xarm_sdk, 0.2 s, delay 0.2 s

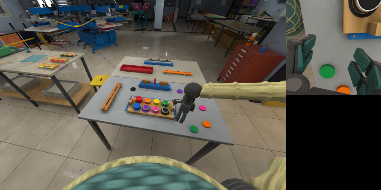R 509 -300 105, 0 1 -100, 83 -56 0, 76. Base. Head -4 43. Camera 132 -7 680, 72 -6 -69, -8 -100 0
arm.set_servo_cartesian([509.1, -299.8, 104.6, -179.8, -0.5, 55.7])
arm.set_gripper_position(578)
base.move(0.0, 0.0, 0.0)
head.move(-4.4, 43.4)

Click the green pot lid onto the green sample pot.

arm.set_servo_cartesian([469.8, -373.2, 72.7, -179.9, -0.4, 69.0])
base.move(0.1, 0.0, 0.0)
